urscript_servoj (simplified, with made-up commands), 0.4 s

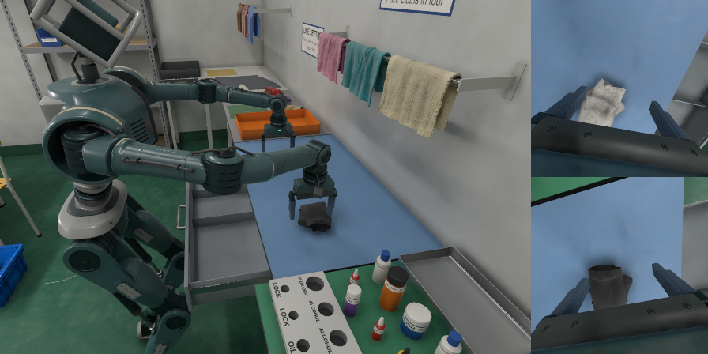R joints 85 26 -96 56 -89 81 -59, 602 -214 887, -1 0 -100, -100 1 1, 110. L joints 81 25 -86 56 83 -86 -61, 604 211 892, 0 0 -100, -100 1 0, 110. Torso joints 395. Base. Camera 307 -915 1472, 18 84 -52, 98 -21 0
right: servoj([1.4801, 0.4472, -1.6684, 0.9717, -1.5602, 1.4183, -1.0331])
right: rq_move(0)
left: servoj([1.4105, 0.4436, -1.4953, 0.9688, 1.4493, -1.4945, -1.0595])
left: rq_move(0)
set_torso([0.395])
set_base([0.000, 0.000, 0.0000])

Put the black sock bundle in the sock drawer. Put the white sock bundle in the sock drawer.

right: servoj([1.4803, 0.4478, -1.6685, 0.9727, -1.5603, 1.4183, -1.0327])
left: servoj([1.4106, 0.4441, -1.4953, 0.9698, 1.4493, -1.4946, -1.0590])
set_base([0.002, 0.005, 0.0012])
